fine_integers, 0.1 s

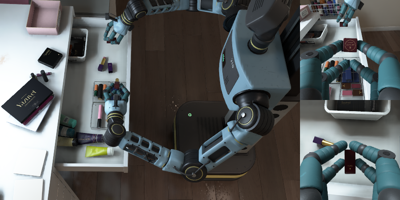R 579 -269 753, 56 8 -82, 8 -100 -5, 2, tips 19 -12 129, 19 6 127, -19 16 131, -19 -16 131. L 531 28 814, 2 -97 -26, -100 0 -5, 15, tips 18 16 131, 19 -15 130, -19 -7 128, -19 7 128. Camera 463 655 1978, -5 -45 -89, -100 0 5
57942,-26887,75272,-29340,-988,-9084,170,1858,-1151,12909,1857,639,12747,-1857,1608,13075,-1857,-1593,13080,53110,2793,81418,13815,-14360,11211,1499,1847,1577,13088,1857,-1542,13043,-1857,-666,12773,-1857,664,12774

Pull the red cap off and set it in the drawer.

58184,-27875,70743,-30108,1116,-9483,1053,1858,-1389,12953,1857,1017,12905,-1857,981,12856,-1857,-961,12864,53113,2822,81419,13808,-14351,11217,0,1847,864,12864,1857,-298,12549,-1857,-368,12659,-1857,365,12659
